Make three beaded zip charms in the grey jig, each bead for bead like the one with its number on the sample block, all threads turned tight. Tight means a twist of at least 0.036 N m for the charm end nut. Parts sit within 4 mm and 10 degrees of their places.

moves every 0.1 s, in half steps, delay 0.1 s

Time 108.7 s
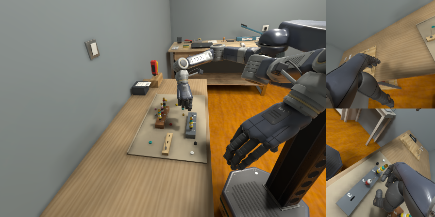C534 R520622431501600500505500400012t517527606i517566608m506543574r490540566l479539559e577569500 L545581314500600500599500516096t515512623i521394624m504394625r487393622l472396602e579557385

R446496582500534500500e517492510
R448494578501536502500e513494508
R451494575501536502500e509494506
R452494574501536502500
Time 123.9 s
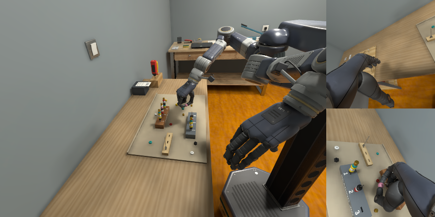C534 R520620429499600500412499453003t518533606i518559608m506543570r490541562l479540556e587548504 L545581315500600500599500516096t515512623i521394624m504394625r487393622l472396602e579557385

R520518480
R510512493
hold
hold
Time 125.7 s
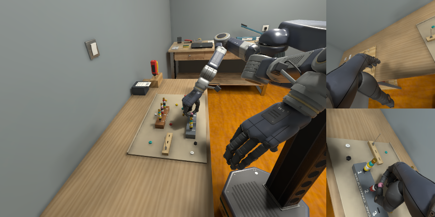C534 R526631424500600500412500453003t518533606i518559608m506543570r490541562l479540556e584557504 L545581314500600500599500516096t515512623i521394624m504394625r487393622l472396602e579557385

Rt500499500i500501500
Rt500497501i500502500
Rt500496500i500503500
Rt500495501i500504499
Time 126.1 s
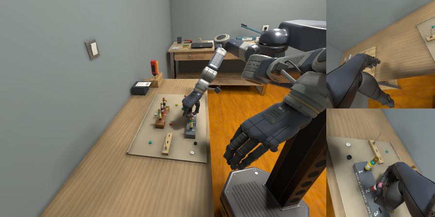C534 R526632424500600500412500453006t518531606i518561608m506543570r490541562l479540556e584558504 L545581314500600500599500516096t515512623i521394624m504394625r487393622l472396602e579557385

Rt500497500i499505500m500500502r500500502l500500502
Rt500499500i499504500m500500503l500499502
Rm500500504r500500502l500499503
Rr500500502
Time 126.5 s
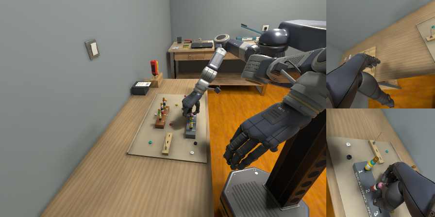C534 R526633424500600500412500453012t518528607i517566608m506543572r490541563l478540557e584558504 L545581314500600500599500516096t515512623i521394624m504394625r487393622l472396602e579557385

hold
hold
R502476499r500499501e496470495
R502454496l501500501e499452496
R501446484e493460490
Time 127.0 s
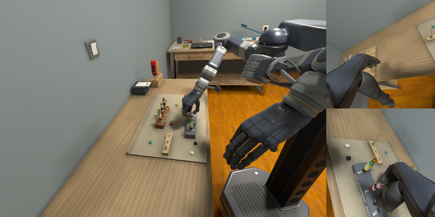C534 R526631424500600500412500453012t518528606i517566608m506543574r490541565l478539559e584556504 L545580315500600500599500516096t515512623i521394624m504394625r487393622l472396602e579557385

R499448468
R494466440
R489490414502500499500e417504447
R485512402e405518431
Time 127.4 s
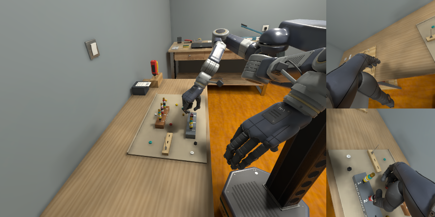C534 R525620415500600500412500453012t518528606i517566608m506543574r490540566l479539560e578550500 L545580315500600500599500516096t515512623i521394624m504394625r487393622l472396602e579557385

R486522399e409526423
R490530401e419534423
R491534403e428536419
R490546408
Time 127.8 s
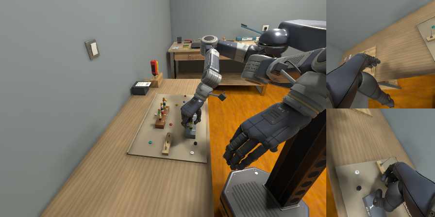C534 R522625395500600500412501453012t518528606i517566608m506543574r490540566l479539560e559555483 L545581314500600500599500516096t515512623i521394624m504394625r487393622l472396602e579557385

R490556418
R494564440 L502500499
R497564462e483544456
R500550480
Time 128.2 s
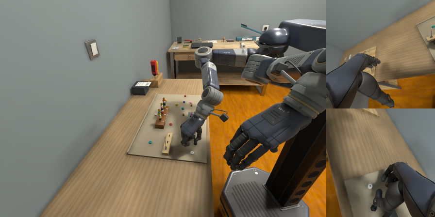C534 R519639377501600501412501453012t518528606i517566608m506543574r490540566l479539560e548566467 L545581314500600500599500516096t515512623i521394624m504394625r487393622l472396602e579557385

R501530492
R502514499
hold
R503500500500498500500
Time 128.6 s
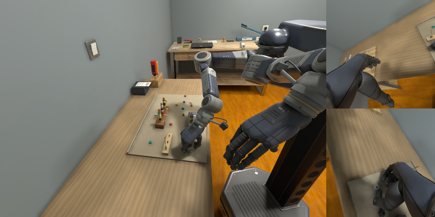C534 R519646375500600500412500453012t518528606i517566608m506543574r490540566l479539560e547571463 L545581314500600500599500516096t515512623i521394624m504394625r487393622l472396602e579557385

hold
hold
R500512500
R497526500
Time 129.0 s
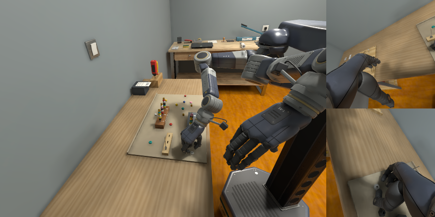C534 R519646375500600500412500452012t518528606i517566608m506543574r490540566l479539560e547571463 L545581314500600500599500516096t515512623i521394624m504394625r487393622l472396602e579557385

R500526500
R503520500
R502510499
hold
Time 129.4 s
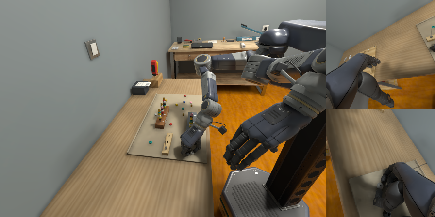C534 R519651375500600500412500452012t518528606i517566608m506543574r490540566l479539560e548575463 L545581314500600500599500516096t515512623i521394624m504394625r487393622l472396602e579557385

hold
Rt500504500i501496500
Rt500505500i501495500
hold
Ri500495500
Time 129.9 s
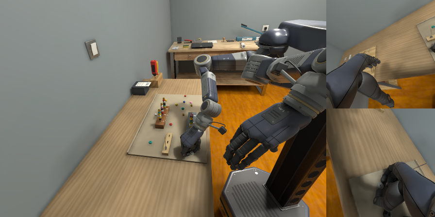C534 R519651375500600500412500452008t518531606i518563608m506543574r490540566l479539560e548575463 L545581314500600500599500516096t515512623i521394624m504394625r487393622l472396602e579557385

Rt500497500i500499500
R503500500t500499499i500498499m500500499r500500498l500500498
Ri500499499m500500498
Rt500502499i500498499m500500497r500500497l500500497
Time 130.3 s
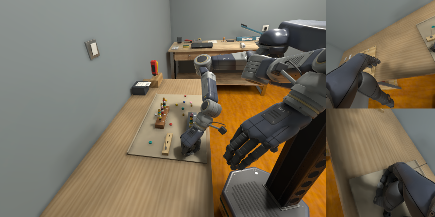C534 R519651375500600500412500452007t518530606i518561608m506543574r490540566l479539559e548575463 L545581314500600500599500516096t515512623i521394624m504394625r487393622l472396602e579557385

Rr500501498
Rm500500498r500501498l500501498
Ri500498500
R502496499
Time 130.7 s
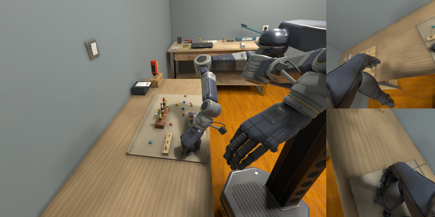C534 R519651375500600500412500452005t518532606i518561607m506543570r490541563l479539556e548575463 L545581314500600500599500516096t515512623i521394624m504394625r487393622l472396602e579557385

R502478499e497484500
R503456500t500501500i500497499e496464501
R503430508
R505412516
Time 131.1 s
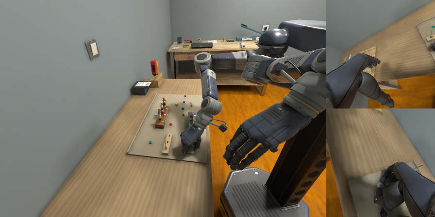C534 R519647375500600500412500452005t518532606i518560608m506543570r490541562l479540556e547571463 L545581314500600500599500516096t515512623i521394624m504394625r487393622l472396602e579557385

R506410535e517440540 Le498502497
R510418555e528440556
R513434572e542452568
R515452585500502500500e554462574
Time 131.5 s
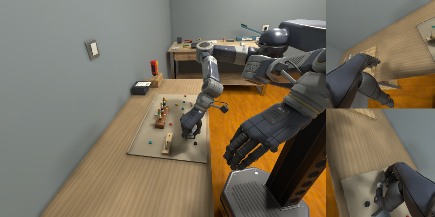C534 R519630381500600500412500452005t518532606i518560608m506543570r490541562l479540556e551558472 L545581314500600500599500516096t515512623i521394624m504394625r487393622l472396602e579557385

R517466591e566470581
R517476594e576478581
R518486596e584480575
R517492594e587482565
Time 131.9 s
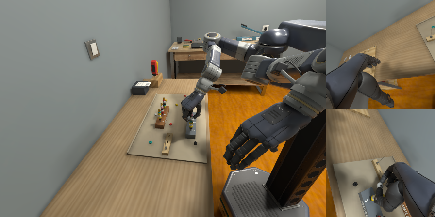C534 R523620403500600500412500453005t518532606i518560608m506543570r490541562l479540556e566551491 L545581314500600500599500516096t515512623i521394624m504394625r487393622l472396602e579557385

R515504585e579494551
R512516568e563506539
R508522539e534510520
R505522514
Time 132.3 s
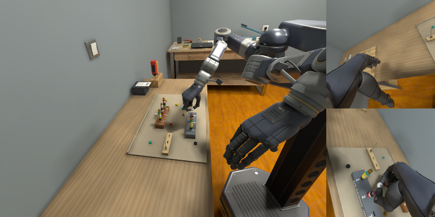C534 R525620421500600500412500453005t518532606i518560608m506543570r490541562l479540556e583550503 L545580315500600500599500516096t515512623i521394624m504394625r487393622l472396602e579557385

R501514502
R502504499
hold
hold
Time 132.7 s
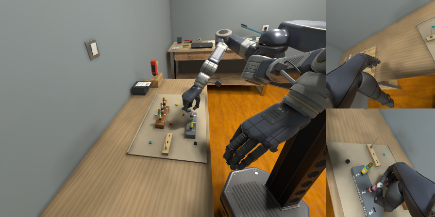C534 R526624424500600500412500453005t518532606i518560608m506543570r490541562l479540556e585551504 L545581314500600500599500516096t515512623i521394624m504394625r487393622l472396602e579557384

R501504502
R498510501
R500512500
R503514498
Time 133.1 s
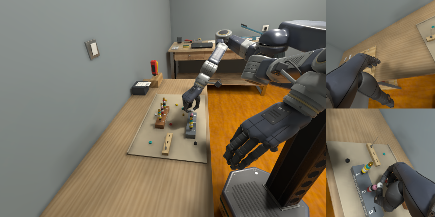C534 R526625425500600500412500453005t518532606i518560608m506543570r490541562l479540556e585552504 L545581314500600500599500516096t515512623i521394624m504394625r487393622l472396602e579557384

R503514498
R502512499
R502506499i500499500
Rt500499500i500501500
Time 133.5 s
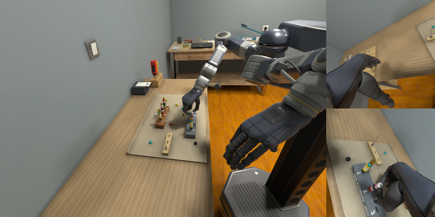C534 R526628425500600500412500453005t518532606i518560608m506543570r490541562l479540556e584555504 L545581314500600500599500516096t515512623i521394624m504394625r487393622l472396602e579557384

Rt500497500i500502500
Rt500496501i500503499
Rt500496500i500504500
Rt500499500i499504500m500500502r500500502l500500501
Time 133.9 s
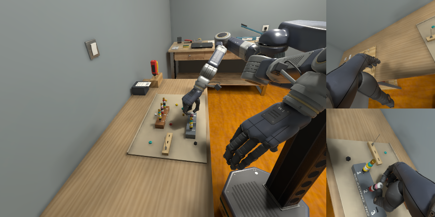C534 R526629425500600500412500453008t518529607i518562608m506543570r490541562l479540556e584555504 L545581314500600500599500516096t515512623i521394624m504394625r487393622l472396602e579557384

Rm500500503l500499502
Rm500500503l500499503
Rm500500502r500500502
Rm500500502
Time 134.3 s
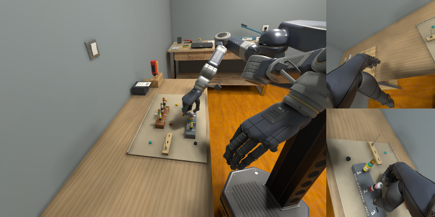C534 R526629425500600500412500453012t518528607i517566608m506543573r490541564l478539559e584555504 L545581314500600500599500516096t515512623i521394624m504394625r487393622l472396602e579557384

hold
Rr500500501
R502496499i500499500l501500501
R502484499t500503499i501497499m500501499r499500500l501500500
R501476502t499500500i500499500m500501500r500500501
R497486517500502500500t500503499i500498499r500500499
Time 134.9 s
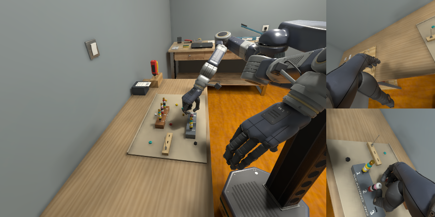C534 R526627425500600500412500453011t518529607i518565608m506543574r490541566l479539559e584554504 L545581315500600500599500516096t515512623i521394624m504394625r487393622l472396602e579557384

R491504536500506500500t500500501i499500500m500500501r500499500e521492509
R486526555500510500500t500500501e527506513
R482542567500512500500t500499500r500500501l500500501e532522516
R481550573500514500500e531528515
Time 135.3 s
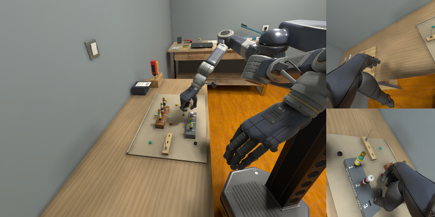C534 R523630434500600500409500458009t517530607i518564608m506544574r490540566l479539559e589553506 L545580314500600500599500516096t515512623i521394624m504394625r487393622l472396602e579557385

R480552571500514500500e527528513
R483548562501512502500e517528507
R488544548501510502500
R494534529
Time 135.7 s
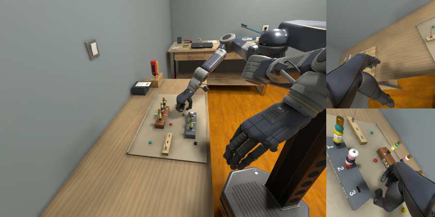C534 R518641449500600500406500467010t517529606i518564608m506544574r490540566l479539560e595559509 L545581315500600500599500516096t515512623i521394624m504394625r487393622l472396602e579557384

R498522514500502500500
R500510503
R502502499
hold
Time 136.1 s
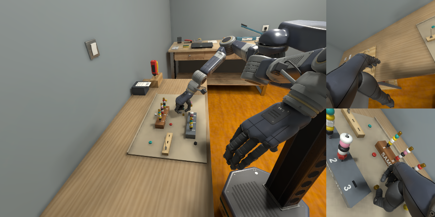C534 R517646452500600500405500468010t517529606i518564608m506544574r490540566l479539560e596563509 L545581314500600500599500516096t515512623i521394624m504394625r487393622l472396602e579557384

hold
R502512499
R502526499
R502526499
R502518499
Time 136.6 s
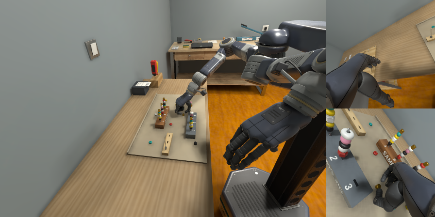C534 R517649452500600500405500468010t517529606i518564608m506544574r490540566l479539560e596566509 L545581314500600500599500516096t515512623i521394624m504394625r487393622l472396602e579557384

R503508498
R503502498
hold
Rt500504500i500496500
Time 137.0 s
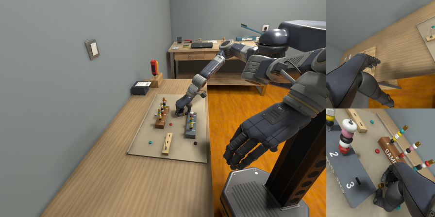C534 R517651452500600500405500468010t517529606i518564608m506544574r490540566l479539560e596568509 L545581314500600500599500516096t515512623i521394624m504394625r487393622l472396602e579557384

Rt500505500i501495500
hold
Ri501495500
Ri500495500
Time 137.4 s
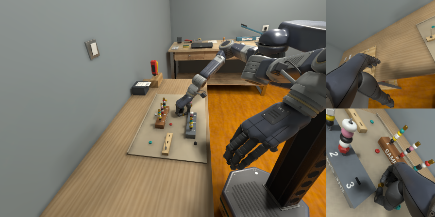C534 R517651452500600500405500468003t517534606i518560608m506544574r490540566l479539560e596568509 L545581314500600500599500516096t515512623i521394624m504394625r487393622l472396602e579557384

Rt500498500i500499500
Rt500499499i500500499m500500498r500500498l500500498
Rt500502499i500498499m500500497r500500497
Rm500500497l500500497
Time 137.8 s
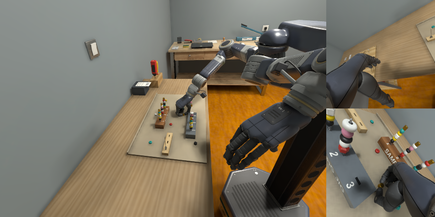C534 R517651452500600500405500468004t517532606i518559608m506544573r490540565l479539559e596568509 L545581314500600500599500516096t515512623i521394624m504394625r487393622l472396602e579557384

Rm500500497r500500497
Rr500501498l500501498
R502496499
R503480498m500500499
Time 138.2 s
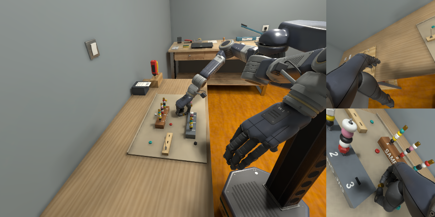C534 R517651452500600500405500468003t517533606i518558608m507544570r490541562l478540556e596568509 L545581314500600500599500516096t515512623i521394624m504394625r487393622l472396602e579557384

R503458493i500497499e494466499
R508436480e494454499 Le500500500
R513420463e496454498
R517422445e485460493
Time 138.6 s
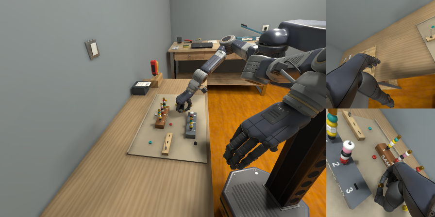C534 R518643451500600500405500468002t517533606i518558608m507544569r490541562l478540556e596562509 L545580315500600500599500516096t515512623i521394624m504394625r487393622l472396602e579557384

R522432432500502500500e476470490
R525444425e465482486
R524452424e458486483
R519464431e453486480
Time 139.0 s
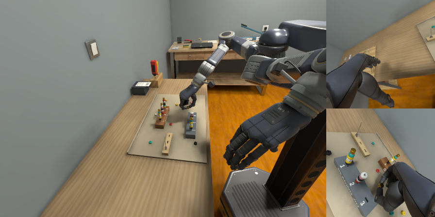C534 R523627435500600500405500469002t517533606i518558608m507544569r490541562l478540556e591555507 L545581314500600500599500516096t515512623i521394624m504394625r487393622l472396602e579557384

R519478444e459496481
R514494465
R507506483
R504506492
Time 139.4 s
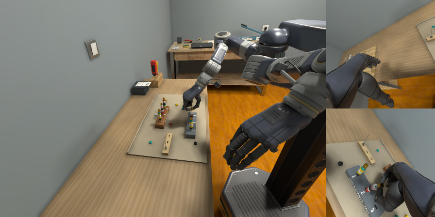C534 R526623425500600500405500469002t517533606i518558608m507544569r490541562l478540556e583554504 L545581314500600500599500516096t515512623i521394624m504394625r487393622l472396602e579557385

hold
hold
hold
R500504497
R500508497
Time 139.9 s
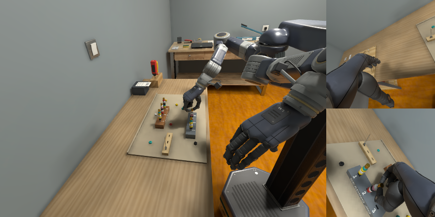C534 R526624424500600500405500469002t517533606i518558608m507544569r490541562l478540556e582555503 L545581314500600500599500516096t515512623i521394624m504394625r487393622l472396602e579557385

R503508498
R502506499
R502504499
hold
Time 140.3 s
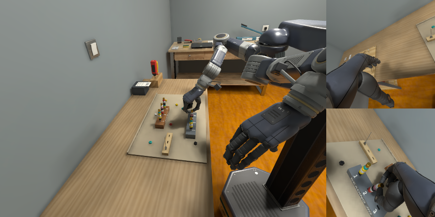C534 R526626424500600500405500469002t517533606i518558608m507544569r490541562l478540556e582556503 L545581315500600500599500516096t515512623i521394624m504394625r487393622l472396602e579557385

hold
Ri500498499
Rt500501500i500499500
Rt500499500i500501500
Rt500497500i500502500
Rt500496501i500504500
Rt500495500i499504500
Rt500497500i499506500m500500502r500500502l500500501
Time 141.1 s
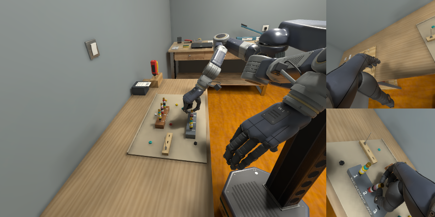C534 R526626424500600500405500469006t517531607i518560608m507544569r490541562l478540556e582557503 L545581314500600500599500516096t515512623i521394624m504394625r487393622l472396602e579557385

Rm500500504l500499502
Rr500499503l501499503
Rm500500503r500500502
Rr500500502
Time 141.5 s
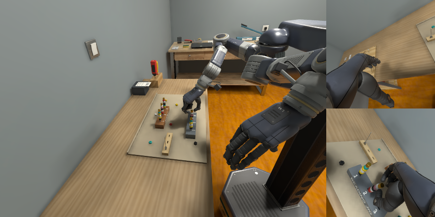C534 R526626424500600500405500469012t517528607i517566608m507544573r490540565l479539558e582557503 L545581314500600500599500516096t515512623i521394624m504394625r487393622l472396602e579557385

Rr500500501l500500501
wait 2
R501482494t500502500i500499500
R495468489500502500500t500507498i501494497m500500499r500500499l500500499
R476470468502508499500t500503500i500496500m499500500r499500500l501500500
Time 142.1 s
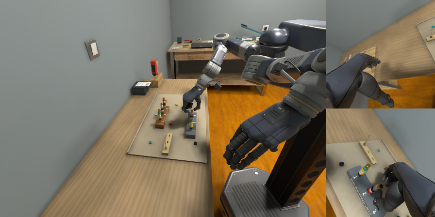C534 R525624424500600500405500469011t517529606i517565608m507544574r490541566l479539560e582556503 L545581315500600500599500516096t515512623i521394624m504394625r487393622l472396602e579557385

R454478444502516499500t501504498i501495498l500500499e421494449
R440488427501522502500t502510495i502490495m500500497r500500498l500501498e403498425
R434496419501528502500t500499500i500499500m500500501r500500501l500500501e401506408
R432498416500532500500t500504499i501495499m500500499r500500499l500500499e409508398
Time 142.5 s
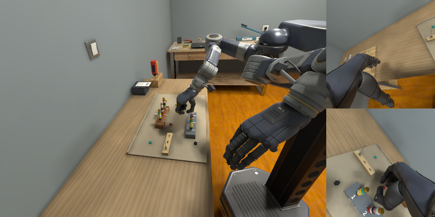C534 R516620413500600500402500480001t518535604i519559605m506543573r490540565l479539559e567554492 L545581314500600500599500516096t515512623i521394624m504394625r487393622l472396602e579557384

R433498418500532500500t499495504i499505504m500500502r500500501l500500501
R434498417501530502500i499504502
R436502418501530502500r500500501
R442508426501524502500t500498500e461510395
